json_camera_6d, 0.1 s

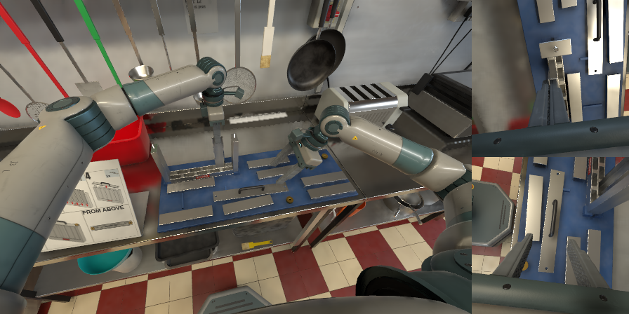R 150 55 680, -43 58 69, -15 -80 58, 64. L -72 -69 730, 0 65 76, 19 74 -64, 1. Base. Head -12 49. Camera 710, 0 -66 -75
{"right": {"position": [0.150, 0.055, 0.680], "rotation": [-0.889, -0.145, -0.434, -0.152, -0.802, 0.578], "gripper": 0.064}, "left": {"position": [-0.072, -0.069, 0.730], "rotation": [0.981, -0.145, 0.130, 0.194, 0.742, -0.642], "gripper": 0.001}, "base": [0.000, 0.000, 0.000], "head": [-0.202, 0.851]}

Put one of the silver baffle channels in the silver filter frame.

{"right": {"position": [0.150, 0.054, 0.681], "rotation": [-0.889, -0.145, -0.434, -0.152, -0.802, 0.578], "gripper": 0.064}, "left": {"position": [-0.073, -0.068, 0.733], "rotation": [0.981, -0.145, 0.130, 0.195, 0.740, -0.643], "gripper": 0.016}, "base": [0.000, 0.000, 0.000], "head": [-0.199, 0.851]}
